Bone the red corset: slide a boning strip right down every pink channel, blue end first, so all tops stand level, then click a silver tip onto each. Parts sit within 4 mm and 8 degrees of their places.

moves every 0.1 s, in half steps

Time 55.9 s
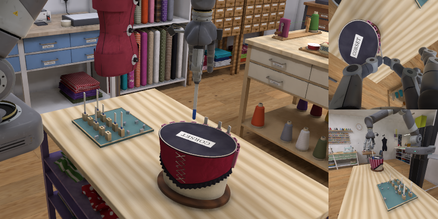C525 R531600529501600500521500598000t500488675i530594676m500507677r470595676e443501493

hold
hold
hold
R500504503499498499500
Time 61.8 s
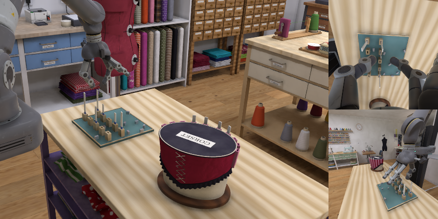C525 R438641615505600503579494561034t500470676i530625657m500527678r470624657e399520536

R484522515503502500500
R496514504
hold
R500498500500500500500
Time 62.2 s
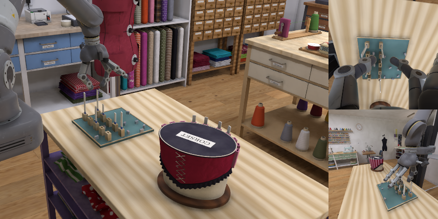C525 R435644617505600504580493560034t500470676i530625657m500527678r470624657e399522538

hold
hold
R500508500t500504500m500496500
R500514500m500495500
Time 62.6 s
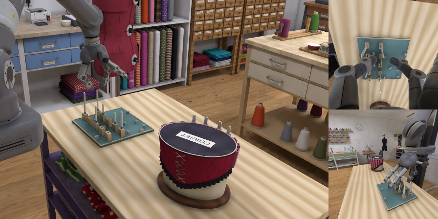C525 R435645617505600504580493560031t500472676i530625657m500526678r470624657e398523538

R500522500t500504500m500495500
R500526500t500504500m500495500
R500524497t500504500m500495500
R501516499t500504500m500495500
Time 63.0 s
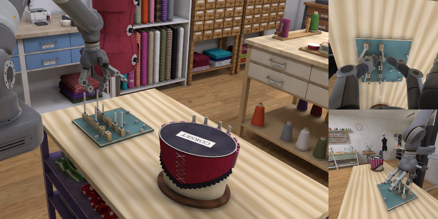C525 R435650617506600504580493560020t500476675i530625657m500520678r470624657e399525540

Rt500504500m500495500
R500502500t500504500m500495500
Rt500504500m500495500
Rt500504500m500495500
